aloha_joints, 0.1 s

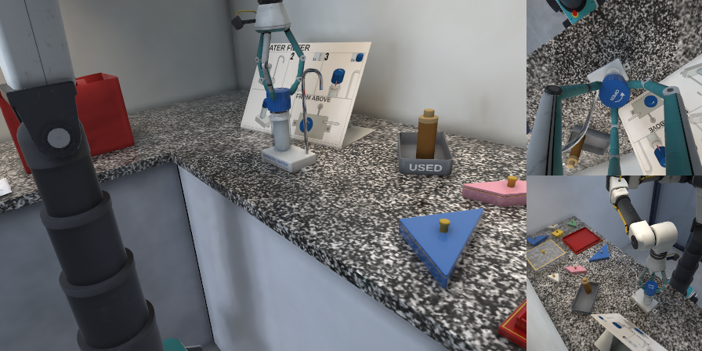R joints 95 24 -104 89 -86 77 -144, 514 0 183, 1 1 -100, 88 47 2, 51, tips 0 -31 198, 28 17 199, -28 17 199. Torso joints 484. Base. Camera -76 -712 377, 54 74 -41, 78 -62 -10
[1.652, 0.420, -1.807, 1.555, -1.505, 1.350, -2.515, 0.29, 0.000, -0.031, 0.198, 0.028, 0.017, 0.199, -0.028, 0.017, 0.199, 0.484, 0.000, 0.000, 0.000]

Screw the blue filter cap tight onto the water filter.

[1.646, 0.421, -1.810, 1.556, -1.510, 1.345, -2.513, 0.21, 0.000, -0.001, 0.190, -0.011, -0.006, 0.184, 0.011, -0.007, 0.183, 0.484, 0.000, 0.000, 0.000]
